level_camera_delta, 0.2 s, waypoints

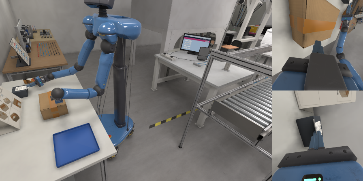R -1026 789 1233, -72 20 -67, -17 -98 -11, 0. L -581 700 928, -43 66 62, -34 -75 57, 0. Base. Camera 870, 3 53 85, 100 -6 0

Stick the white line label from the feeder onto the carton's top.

R510501505501500499500 L499500500 B500500500
